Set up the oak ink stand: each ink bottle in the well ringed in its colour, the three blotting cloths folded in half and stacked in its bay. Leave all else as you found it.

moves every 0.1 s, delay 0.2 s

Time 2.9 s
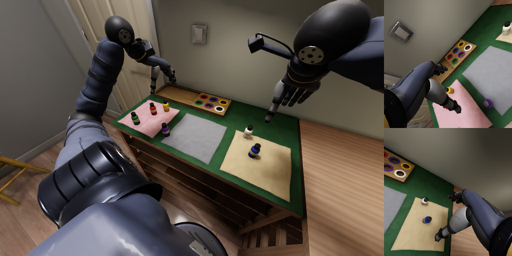C546 R561560326500600500567500574096t515488623i521606624m504606625r487607622l472604602e599526249 L470568377500600500433500426096t515512623i521394624m504394625r487393622l472396602e408578330

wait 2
Li501500500r500511501l500502501
Li502500500m501500500r500542494l502524507
Li502500500m502500500r502563467l506554496
Lr503551448l507561468
Ll505539455
Ll501511465
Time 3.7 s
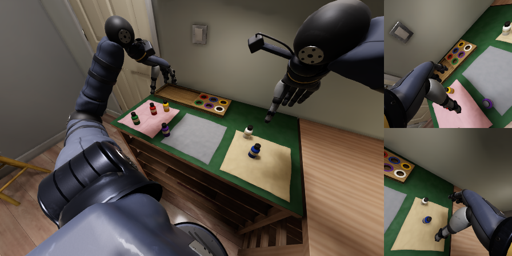C546 R561560326500600500567500574096t515488623i521606624m504606625r487607622l472604602e599526249 L470568377500600500433500426096t515512623i523395624m505394625r488437614l474423609e408578330

Ll500499483
Lt500499500i501502501m500501500r500500495
R503500498 L506502497t500491501i501512501m500509500
R507500494 L514504492500501500500t500489501i500514501m500512500
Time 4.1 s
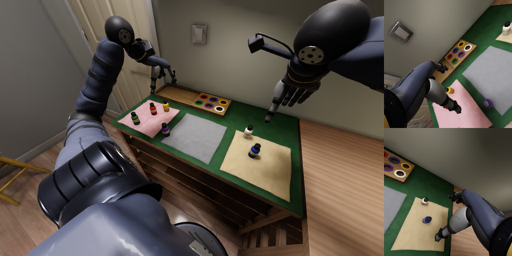C546 R561560326500600500567500574096t515488623i521606624m504606625r487607622l472604602e599526249 L470568377500600500433500426096t515512623i523394624m506394625r490460571l478461563e408578330

R512500490500499500500 L526507486500502500500t500485501i500512500m500512500
R517500486 L536510481500503500500t500487500i500510499m500512500
R520500484500499500500 L542511478500504500500t500487500i500511500m500512500
R521500484500498500500 L545512476500504500500t500493500i500511500m501512500
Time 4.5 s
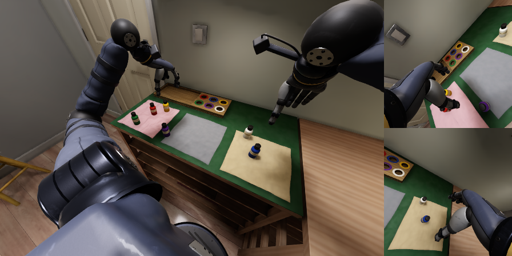C546 R564560323500600500567500574096t515488623i521606624m504606625r487607622l472604602e602526246 L476570373500600500431500427079t515501624i524409626m506405625r490460566l478461560e408577330

R518500486 L539511479500503499500t500494500i500506500m501505500e485435495
R513500489 L528508485500502499500t500496500i500503500m500505500e486416487
R509499491 L523506488500502499500e498423488
R509499493500499500500 L521505489t500497500i500503500l500500499e508444493
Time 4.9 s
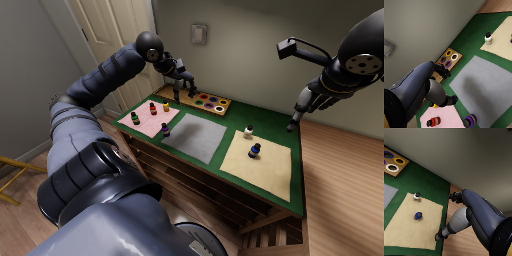C546 R573560317500600500566500576096t515488623i521606624m504606625r487607622l472604602e609527238 L494575364499600500428500431054t515489624i524421625m507419625r490460566l478461560e403557330

R513500492 L527508487500502499500t500499500i500501500
R517500488500499500500 L537510483500503499500t500492499i500504499m500504499r500499499
R520500484500499500500 L544512478500504499500t500499500i500499500m500501500r500499500
R522500483500499500500 L547513475500504499500t500501500
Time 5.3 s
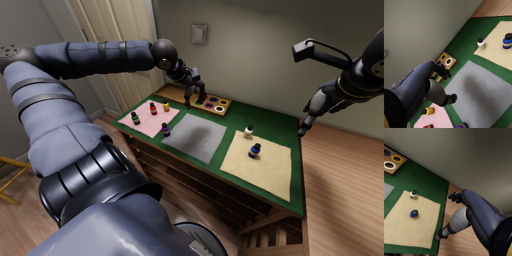C546 R578560313500600500565500576096t515488623i521606624m504606625r487607622l472604602e613528233 L504579358500600500426500433048t515485624i524423625m506421625r490460566l478461559e407529327

R522500483500499500500 L546514475500504499500m500498500
R520500484 L545514476500504499500m500499500
R520500484500499500500 L546513477500504499500e555486513
R520500484500498500500 L546513477500504500500e551503519
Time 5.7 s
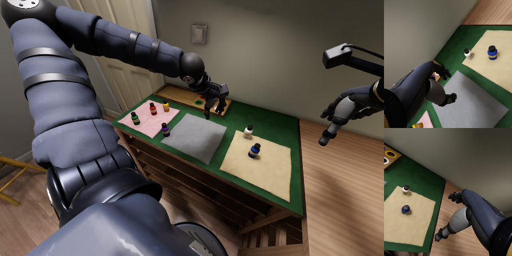C546 R586560306500600500564500577096t515488623i521606624m504606625r487607622l472604602e618531223 L523585348500600500422500437047t515484624i524422625m506422625r490459566l478461559e427510332

R521500484 L546513476500504500500e548516522
R521500484499499500500 L545513476500504499500e548516517
R520499485499498500500 L544513477500504499500e549513511
R519499485 L542512477500504499500e546517509
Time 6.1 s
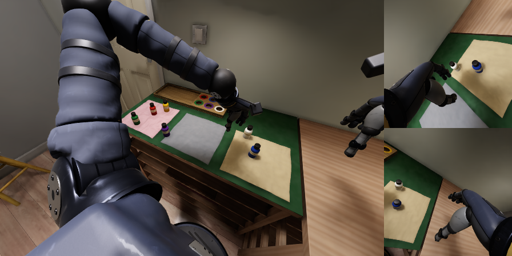C546 R596560299500600500562500578096t515488623i521606624m504606625r487607622l472604602e622533213 L543591338499600500418499442048t515485624i524422625m506422625r490459566l478461559e451510339

R517500486 L536511480500503499500e536528513
R512500490500499500500 L526508486500502499500e524535515
R506500495 L515505493e513531512
L505502498e504516506
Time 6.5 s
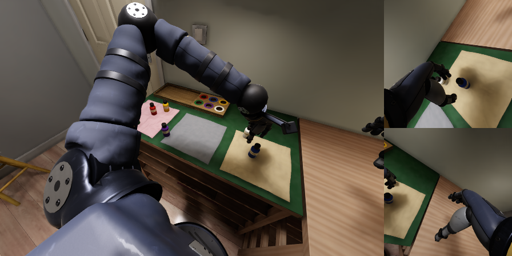C546 R604560293500600500561500579096t515488623i521606624m504606625r487607622l472604602e624536204 L561596328499600500415499447048t515485624i524422625m506422625r490459566l478461559e471518344

Le499505502
hold
L500500499
hold
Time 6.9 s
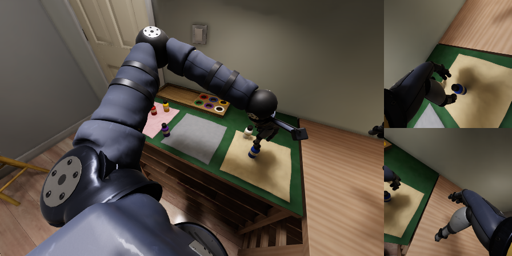C546 R606560291500600500560500580096t515488623i521606624m504606625r487607622l472604602e624537201 L566597326500600500415500447048t515485624i524422625m506422625r490459566l478461559e474526347

hold
hold
L499509501
L499519503
L498520503500501500500
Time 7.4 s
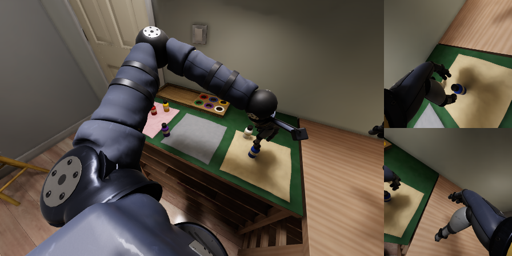C546 R606560291500600500560500580096t515488623i521606624m504606625r487607622l472604602e624536201 L566597326500600500415500447048t515485624i524422625m506422625r490459566l478461559e474526347

L498511502
hold
hold
hold
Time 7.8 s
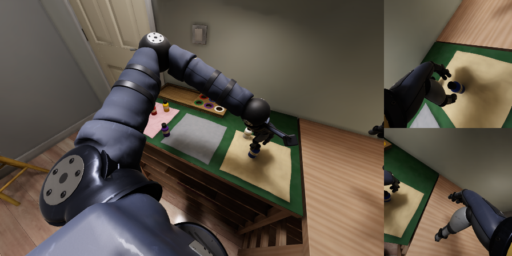C546 R606560291500600500560500580096t515488623i521606624m504606625r487607622l472604602e624536201 L565604327500600500415500448048t515485624i524422625m506422625r490459566l478461559e475530348

hold
L500493500
L500485499
L500479499
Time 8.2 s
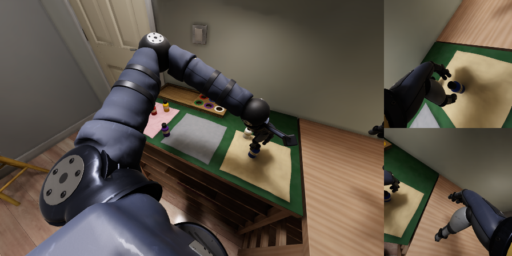C546 R606560291500600500560500580096t515488623i521606624m504606625r487607622l472604602e624536201 L565604327500600500415500448048t515485624i524422625m506422625r490459566l478461559e475530348

L500476500
L500479500
L500485500
L500492500
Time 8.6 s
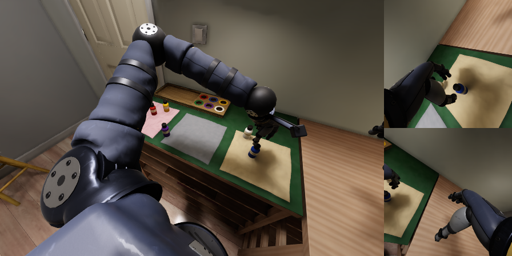C546 R606560291500600500560500580096t515488623i521606624m504606625r487607622l472604602e624536201 L565595327500600500415500448048t515485624i524422625m506422625r490459566l478461559e473525347

hold
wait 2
L499500501
L497499506501499500500
L493496514502497500500
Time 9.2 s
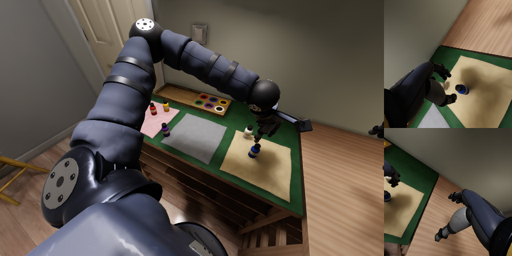C546 R606560291500600500560500580096t515488623i521606624m504606625r487607622l472604602e624536201 L565592327500600500415500448048t515485624i524422625m506422625r490459566l478461559e472523346

L488492524504494500500
L482488534505492500500e479489497
L476484542506490500500e473486495
L469481548507487500500e467488494
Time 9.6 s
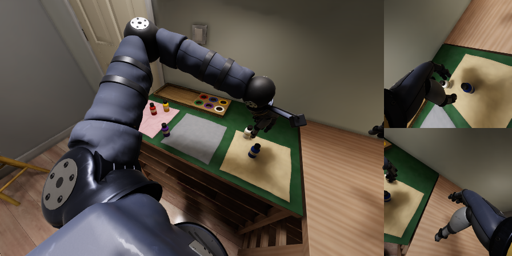C546 R606560291500600500560500580096t515488623i521606624m504606625r487607622l472604602e624536201 L562590333500600503417502444048t515485624i524422625m506422625r490459566l478461559e468522346

L461478552508485500500e462490493
R500499500 L454476553507484499500e457492491
L447477553506483499500e454495489
L441478550505482498500e452500487
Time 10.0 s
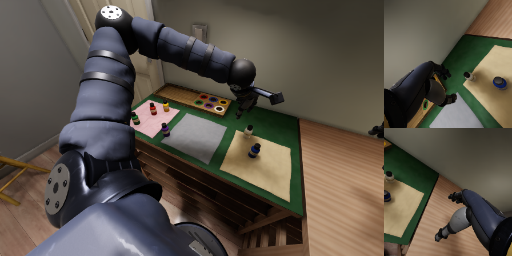C546 R606560291500600500560500580096t515488623i521606624m504606625r487607622l472604602e624537201 L549582354499599513429509430048t515485624i524422625m506422625r490459566l478461559e453517344

L436481546504481498500e450506485
L434486540502481497500e451512485
L435493533500482496500e453519485
L438501526497483496500e457525486
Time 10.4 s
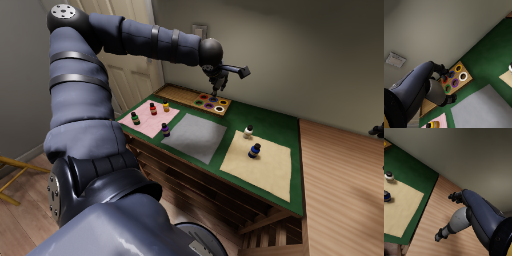C546 R606560291500600500560500580096t515488623i521606624m504606625r487607622l472604602e624536201 L523572376498598520451516414048t515485624i524422625m506422625r490459566l478461559e432517338

L444509519495485495500e461531487
L453515512494488494500e467535489
L464520506493490494500e474538492
L475524501493492494500e482540495
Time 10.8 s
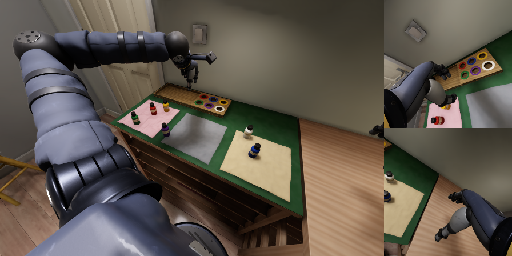C546 R606560291500600500560500580096t515488623i521606624m504606625r487607622l472604602e624536201 L497572388501599515475515404048t515485624i524422625m506422625r490459566l478461559e412528332

L486527498492495495500e489539498
L496527495492498495500e494537500
L503525493492499495500e499536503
L510521491493501495500e505534505
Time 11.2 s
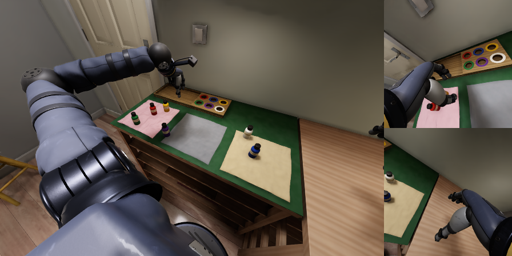C546 R606560291500600500560500580096t515488623i521606624m504606625r487607622l472604602e624536201 L485582389510599505487506401048t515485624i524422625m506422625r490459566l478461559e404547330

L514519491494502496500e507531505
L517515491495503496500e510526506
L517512491495503497500e508520505
L515509492496503498500
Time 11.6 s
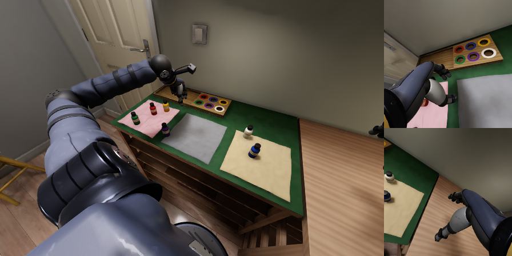C546 R606560291500600500560500580096t515488623i521606624m504606625r487607622l472604602e624536201 L489592385517598494486496401048t515485624i524422625m506422625r490459566l478461559e405562331

L512506494498503498500
L508504496499502499500
L504502498
hold
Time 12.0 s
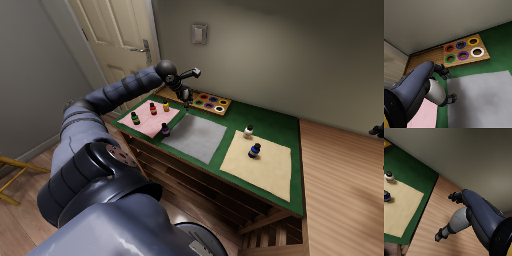C546 R606560291500600500560500580096t515488623i521606624m504606625r487607622l472604602e624536201 L496597382521597487482491402048t515485624i524422625m506422625r490459566l478461559e409570334

hold
hold
L501500499500501499500
L505501497499502499500
L511503495498502499500e507506504
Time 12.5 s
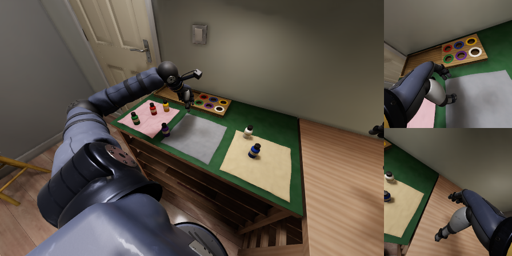C546 R606560291500600500560500580096t515488623i521606624m504606625r487607622l472604602e624536201 L497597381521597487481491402048t515485624i524422625m506422625r490459566l478461559e410571334

L518505492498504498500e512510506
L526506488497506498500e516516508
L534506483497508498500e523518511
L541503479497510497500e530517513
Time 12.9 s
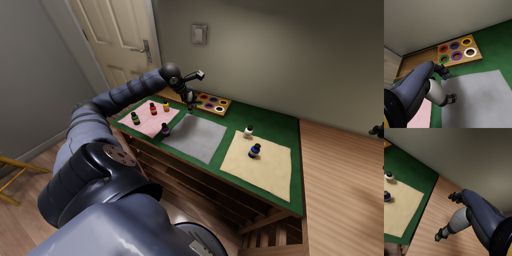C546 R606560291500600500560500580096t515488623i521606624m504606625r487607622l472604602e624536201 L502599379522596484477489403048t515485624i524422625m506422625r490459566l478461559e413574335

L548499474498513498500e536515515
L553495470499515499500e542511517
L556491466501516499500e547506517
L555487462503518500500e550500516
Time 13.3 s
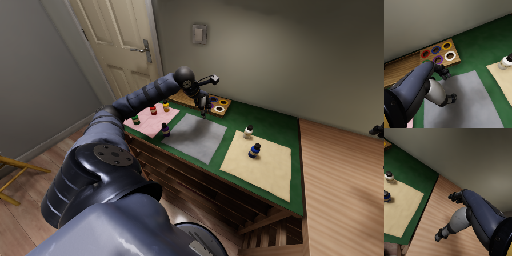C546 R606560291500600500560500580096t515488623i521606624m504606625r487607622l472604602e624536201 L519600369522595476462486409048t515485624i524422625m506422625r490459566l478461559e426581341

L553483458506519501500e552493515
L549481457508518502500e552487513
L543480458509517503500e550482510
L537480460510516503500e545479507
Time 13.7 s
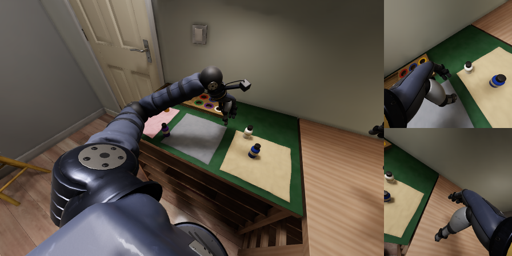C546 R606560291500600500560500580096t515488623i521606624m504606625r487607622l472604602e624536201 L543594352514596476439490422048t515485624i524422625m506422625r490459566l478461559e448581348

L530483463510515503500e542477503
L523485468510512503500e535477501
L517488475509509503500e527480500
L512491482507507502500e520484499
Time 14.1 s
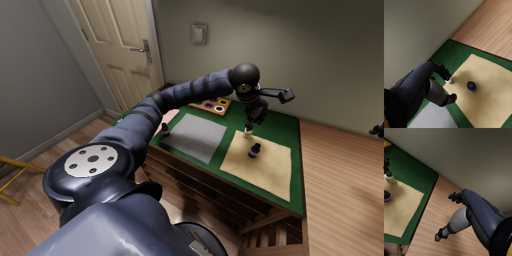C546 R606560291500600500560500580096t515488623i521606624m504606625r487607622l472604602e624536201 L560586335505599488421497438048t515485624i524422625m506422625r490459566l478461559e469572352

L507494488504505502500e513489499
L503497494502502501500
hold
hold
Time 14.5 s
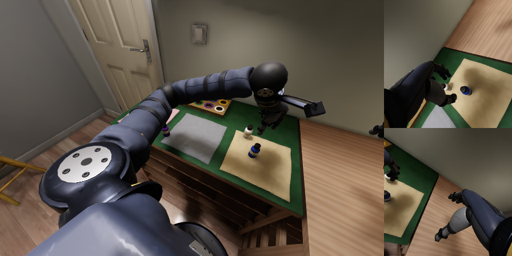C546 R606560291500600500560500580096t515488623i521606624m504606625r487607622l472604602e624536201 L565582327500600499415500447048t515485624i524422625m506422625r490459566l478461559e478564351

hold
L500509500
L500518500500501500500
L499526500
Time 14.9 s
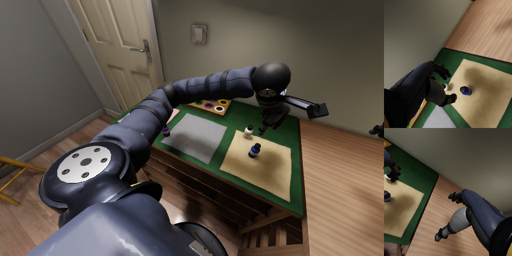C546 R606560291500600500560500580096t515488623i521606624m504606625r487607622l472604602e624536201 L565582327500600500415500447048t515485624i524422625m506422625r490459566l478461559e479564351

L499529500
L499525500
L500518500
L500509500
